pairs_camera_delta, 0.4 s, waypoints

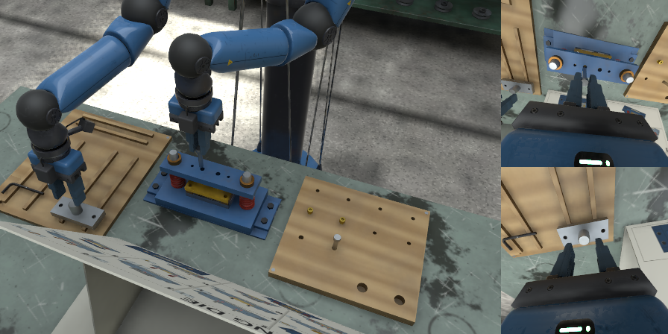R -390 60 958, -4 73 69, 93 27 -23, 41. L -107 -46 938, -2 66 75, 94 28 -22, 14. Base. Camera 842, 1 -66 -75

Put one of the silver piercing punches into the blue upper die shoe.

R: position x=+0 y=+0 z=+0 | L: position x=+1 y=+1 z=+3 grip=-14 | base forward=+0 left=+0 turn_left=+0.0
